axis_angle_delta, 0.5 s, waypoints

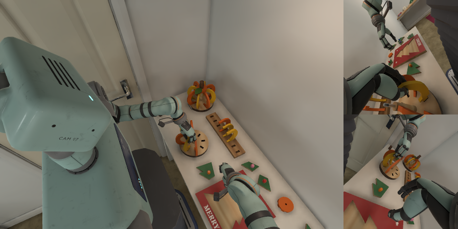R 358 -66 152, 0 0 -100, 34 94 0, 42, tips 13 12 105, 18 66 105, 3 67 105. L 312 163 137, -1 -1 -100, -45 89 0, 4, tips 12 -30 104, 20 -47 105, 5 -47 106. Base. Camera 132 -233 936, 17 57 -80, 91 -41 -10

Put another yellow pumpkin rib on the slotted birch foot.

right position: 0.0 0.0 0.0; gripper: 4.2; thumb: 0.0 0.0 0.0; middle: 0.0 0.0 0.0
left position: 0.0 0.0 -0.6; rotation: -0.40 -0.90 0.17 0.3; gripper: 0.0; thumb: 0.1 -1.1 -0.4; index: -0.1 0.5 -0.2; middle: 0.0 0.6 -0.4
base: 0.0 0.0 0.0
